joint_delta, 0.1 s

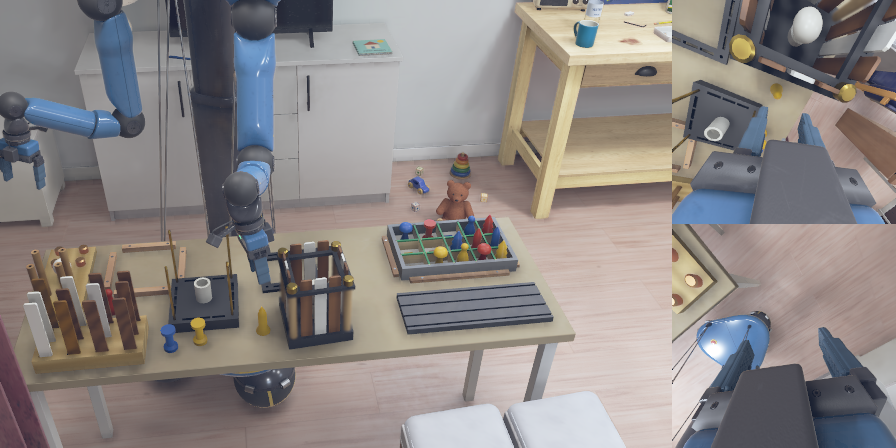R joints 40 -8 128 0 -114 -40, 311 -410 162, 8 -7 -99, 0 -100 7, 94. L joints 17 20 98 -9 -115 109, 520 380 190, 1 14 -99, 77 64 10, 45. Torso joints 736. Base. Camera 1649 875 1226, -78 -22 -59, -28 96 1

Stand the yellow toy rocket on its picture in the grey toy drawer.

L501518419505507507500 B500500500
